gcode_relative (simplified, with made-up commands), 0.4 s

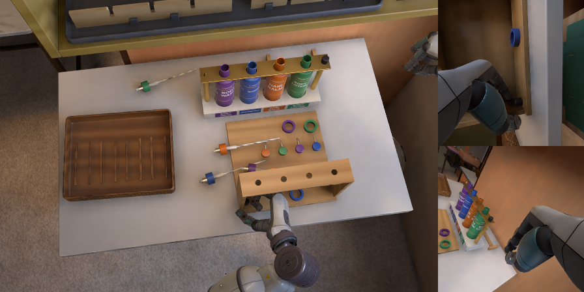R 738 -470 269, 23 20 -95, 71 64 31, 0, tips 20 48 152, 28 64 155, 9 55 85. L 496 -27 43, 44 69 -58, -85 53 -2, 24, tips 22 -27 153, 22 -88 155, 9 -54 93. Base. Camera 263 77 1195, 33 -4 -94, -13 -99 0

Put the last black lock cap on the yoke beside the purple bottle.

T1 G91 G1 X0.0 Y0.0 Z0.0 A0.0 B0.0 C0.0 S0.2
T1 M100 (thumb) 0.2 10.3 -3.9
T1 M100 (index) 1.1 -11.4 -4.3
T1 M100 (middle) 0.0 0.0 -3.7
T2 G91 G1 X4.1 Y7.4 Z-9.3 A0.0 B0.0 C0.0 S23.8
